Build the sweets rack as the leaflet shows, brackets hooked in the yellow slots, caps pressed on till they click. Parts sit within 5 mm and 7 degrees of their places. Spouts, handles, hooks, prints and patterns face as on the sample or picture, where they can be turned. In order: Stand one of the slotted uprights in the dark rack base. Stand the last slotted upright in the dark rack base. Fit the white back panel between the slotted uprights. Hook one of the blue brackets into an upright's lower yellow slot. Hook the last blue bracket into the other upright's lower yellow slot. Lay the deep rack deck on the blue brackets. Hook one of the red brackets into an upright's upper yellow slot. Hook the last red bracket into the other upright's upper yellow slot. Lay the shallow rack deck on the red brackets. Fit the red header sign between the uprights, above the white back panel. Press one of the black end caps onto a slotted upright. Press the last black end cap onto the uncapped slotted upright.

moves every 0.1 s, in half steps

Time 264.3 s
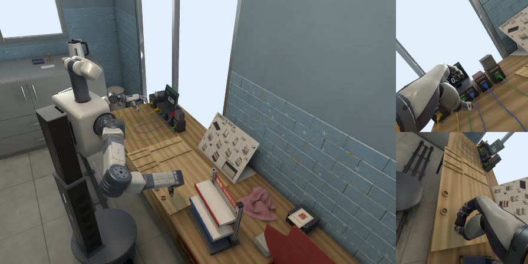C535 R486765496501600497487503599020t515527624i524563625m506562625r490542557l478541551e439679427 L415743683558579519428561467070t515495625i524411626m507411625r490460566l478461560e299742632

R549412547489538498500r500501499e515466505
R548412545491538498500e518476508
R549414541493538497500e518478506
R549418537493540497500e520482508
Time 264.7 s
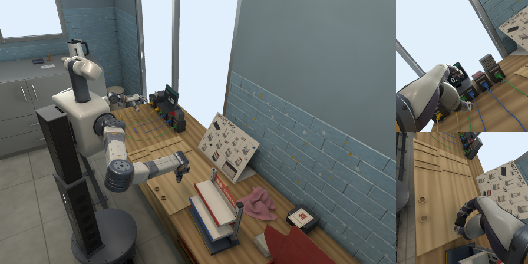C535 R497747505501600491513509599020t515527624i524563625m506562625r490542556l478541551e442673428 L415743683558579518428561467070t515495625i524411626m507411625r490460566l478461560e299742632

R551420530495540497500
R550426524498538498500
R551426520500540498500
R550430514499540496500
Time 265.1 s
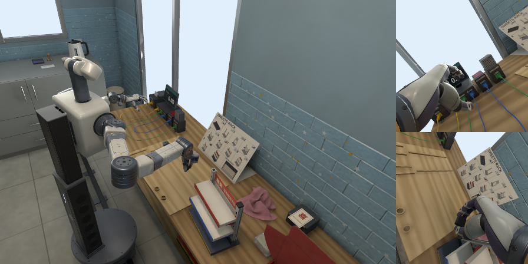C535 R507732509500599489540510591020t515527624i524563625m506562625r490542556l478541551e447670430 L415743683558579519428561467070t515495625i524411626m507411625r490460566l478461560e299742632

R550432506499540496500
R553434499501540496500
R555440490504538497500
R556444484505538497500
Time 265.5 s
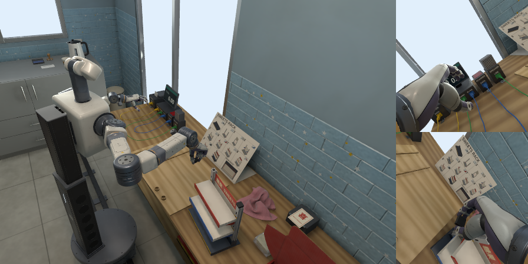C535 R518718509499600490563508577020t515527624i524563625m506562625r490542556l478541551e450669432 L415743683558579518428561467070t515495625i524411626m507411625r490460566l478461560e299742632

R556448474505538497500e509502504
R558450463505538495500e504504501
R559454451507538494500
R561462440509538496500
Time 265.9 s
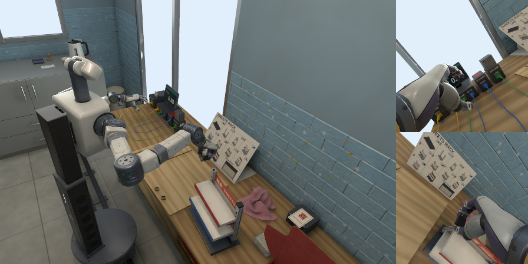C535 R529709501500600495582503558020t515527624i524563625m506562625r490542556l478541551e451669432 L415743683558579518428561467070t515495625i524411626m507411625r490460566l478461560e299742632

R558470437510534498500
R551482442510530498500
R533506460505520497500
R516528480502510498500
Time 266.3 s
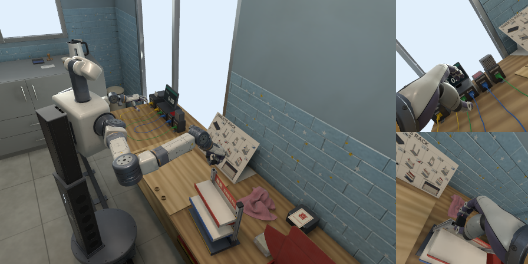C535 R538707491501600501591499542020t515527624i524563625m506562625r490542556l478541551e450669432 L415743683558579518428561467070t515495625i524411626m507411625r490460566l478461560e299742632

R505526495
R502512500
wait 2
R498500500
R500502500
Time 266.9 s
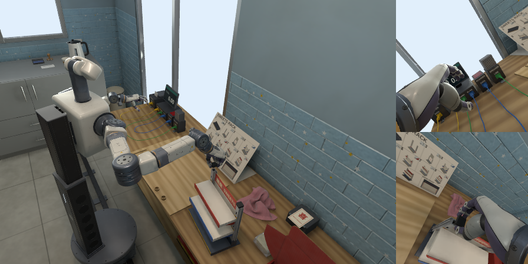C535 R538710491501600501591499542020t515527624i524563625m506562625r490542556l478541551e449668431 L415743683558579518428561467070t515495625i524411626m507411625r490460566l478461560e299742632

R500508502500498500500
R502512502
R502512502502496500500
R502512502
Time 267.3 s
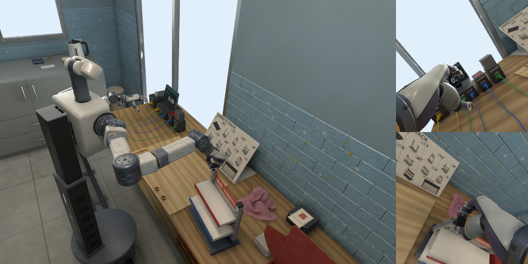C535 R539712491501600501590499543020t515527624i524563625m506562625r490542556l478541551e450669432 L415743683558579518428561467070t515495625i524411626m507411625r490460566l478461560e299742632

R500512502500496500500
R500512502500496498500
R502512502
R502512500
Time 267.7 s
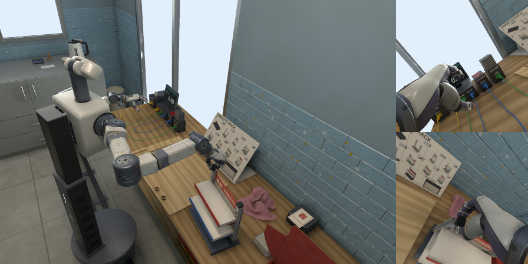C535 R539714491502600501589498545020t515527624i524563625m506562625r490542556l478541551e450669431 L415743683558579518428561467070t515495625i524411626m507411625r490460566l478461560e299742632

R500512500
R500512500
R500512500500498500500
R500512500
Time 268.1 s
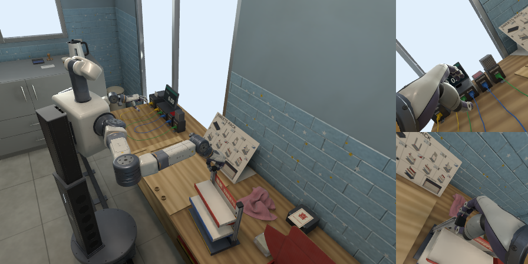C535 R539716491502600501589498546020t515527624i524563625m506562625r490542556l478541551e450669431 L415743683558579518428561467070t515495625i524411626m507411625r490460566l478461560e299742632

R500508500
R500504500
hold
hold
R500504500t502529490i498486495m500486494
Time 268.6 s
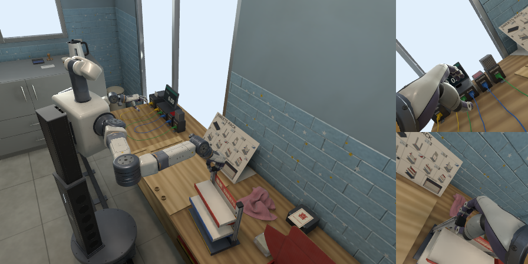C535 R539717491502600501589497546020t515527624i524563625m506562625r490542556l478541551e450669431 L415743683558579518428561467070t515495625i524411626m507411625r490460566l478461560e299742632

R500508500t505543479i497478491m499479489r500500501l500500501
R500514500t506549473i496475488m499476486e502510500
R498518498i495475488m496475486r500501500e500506500
R498518500i494475489r500501499l500500499e500504500
